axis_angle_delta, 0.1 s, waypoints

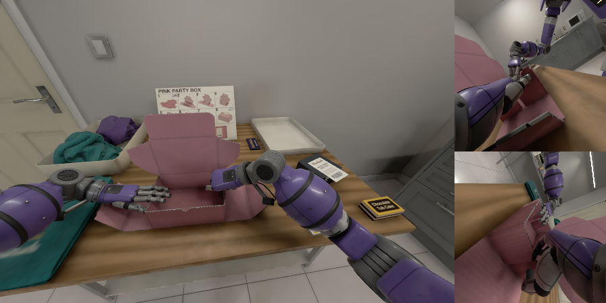R 547 -37 44, 51 7 -86, 1 100 8, 10, tips 16 28 106, 18 62 107, 7 44 64, -10 41 59. L 512 222 6, -5 -41 -91, 1 91 -41, 31, tips 55 -104 75, 28 -147 92, 4 -153 102, -20 -144 97. Base. Camera 189 -12 464, 80 -11 -59, -13 -99 0

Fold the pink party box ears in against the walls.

right position: 0.2 0.0 -0.3; rotation: -0.54 -0.17 -0.82 0.3; gripper: 2.2; thumb: 0.0 -0.7 0.0; index: -0.1 1.0 0.1; middle: -0.1 0.0 1.6; ring: 0.0 -0.1 0.5
left position: 0.0 0.1 -1.3; rotation: 0.96 0.23 0.14 2.6; gripper: 1.7; thumb: 0.1 0.0 0.0; index: -0.2 1.2 1.4; middle: 0.0 0.1 0.1; ring: 0.1 0.2 0.3
base: 0.0 0.0 0.0
